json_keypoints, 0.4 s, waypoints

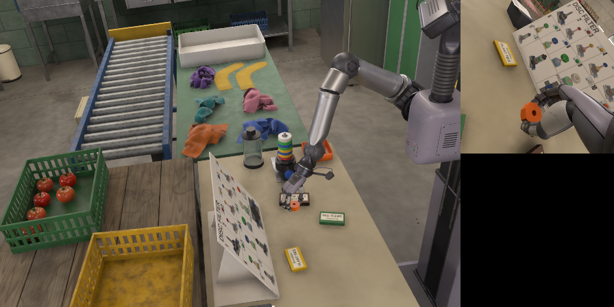R 524 25 68, 0 0 -100, 90 43 0, 32, tips 12 16 104, 20 61 105, 6 61 105, -8 35 48. Base. Camera 750 1170 1093, -2 -83 -56, -99 10 -10
{"arm": {"points": [523.5, 25.2, 188.4, 500.6, 13.8, 68.3, 547.6, 36.5, 68.5], "thumb": [12.4, 16.1, 104.4], "index": [19.9, 61.3, 105.4], "middle": [5.7, 60.5, 105.3], "ring": [-8.2, 35.0, 47.6]}, "base": [0.0, 0.0, 0.000]}

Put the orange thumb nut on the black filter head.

{"arm": {"points": [514.5, -64.4, 249.4, 505.8, -80.0, 129.3, 524.1, -47.6, 129.5], "thumb": [14.4, 36.3, 99.4], "index": [18.9, 52.3, 103.5], "middle": [5.5, 50.6, 102.4], "ring": [-8.2, 36.4, 47.2]}, "base": [0.1, -0.1, 0.000]}
